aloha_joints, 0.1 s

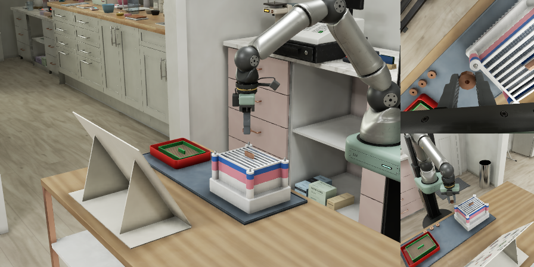R joints 27 29 25 89 -13 64 -141, 580 -89 183, 0 1 -100, 62 78 0, 24. Torso joints 467. Base. Camera 1654 1273 771, -52 -79 -33, -83 56 -2
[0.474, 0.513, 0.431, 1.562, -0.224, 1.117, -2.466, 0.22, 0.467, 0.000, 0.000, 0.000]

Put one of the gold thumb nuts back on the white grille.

[0.486, 0.529, 0.497, 1.540, -0.262, 1.142, -2.697, 0.00, 0.467, 0.000, 0.000, 0.000]
